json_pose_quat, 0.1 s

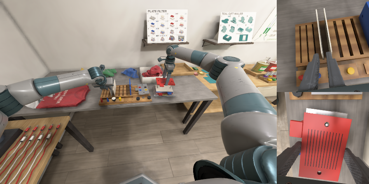R 719 -476 141, 0 1 -100, 94 -35 0, 99. L 763 15 142, 56 -14 -82, -22 -98 2, 17. Base. Head -18 41. Camera 137 -29 608, 72 -24 -66, -31 -95 0
{"right": {"position": [0.719, -0.476, 0.141], "rotation": [0.004, -0.822, -0.569, -0.003], "gripper": 0.099}, "left": {"position": [0.763, 0.015, 0.142], "rotation": [0.041, 0.948, -0.101, 0.300], "gripper": 0.017}, "base": [0.000, 0.000, 0.000], "head": [-0.319, 0.712]}

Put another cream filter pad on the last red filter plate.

{"right": {"position": [0.718, -0.476, 0.134], "rotation": [0.000, -0.819, -0.573, -0.003], "gripper": 0.089}, "left": {"position": [0.763, 0.017, 0.141], "rotation": [0.032, 0.948, -0.101, 0.299]}}
